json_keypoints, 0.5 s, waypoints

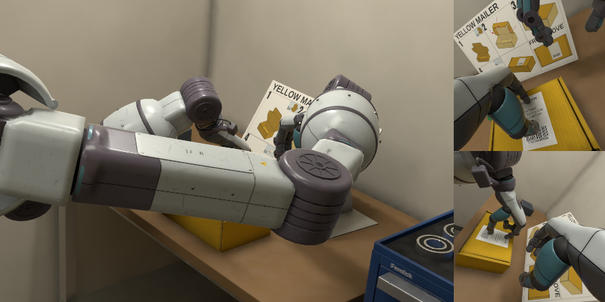R 857 -59 198, 4 12 -99, 28 95 13, 49, tips 22 23 153, 30 93 155, 6 93 154. L 790 81 104, -12 -2 -99, -98 -16 12, 26, tips 21 -25 153, 22 -88 154, 9 -54 93. Base. Camera -324 -1127 873, 63 68 -38, 75 -65 7
{"right": {"points": [852.8, -73.7, 317.3, 847.4, -91.9, 193.8, 867.1, -25.9, 202.8], "thumb": [21.5, 23.1, 152.9], "index": [29.6, 92.9, 154.9], "middle": [5.6, 93.0, 154.0]}, "left": {"points": [804.1, 82.6, 223.3, 767.3, 77.0, 106.9, 812.7, 84.3, 101.4], "thumb": [21.3, -24.7, 153.3], "index": [22.2, -88.2, 154.1], "middle": [8.7, -54.4, 92.6]}, "base": [0.0, 0.0, 0.000]}

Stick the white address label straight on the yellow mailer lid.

{"right": {"points": [854.1, -73.6, 316.5, 848.5, -91.8, 193.0, 868.2, -25.8, 201.9], "thumb": [21.6, 22.9, 152.9], "middle": [5.6, 92.8, 154.0]}, "left": {"points": [787.7, 121.7, 273.7, 758.9, 114.6, 153.7, 817.4, 124.3, 153.7], "thumb": [21.3, -15.5, 153.2], "index": [20.8, -100.3, 155.0], "middle": [8.7, -54.0, 92.2]}, "base": [0.1, 0.1, 0.000]}
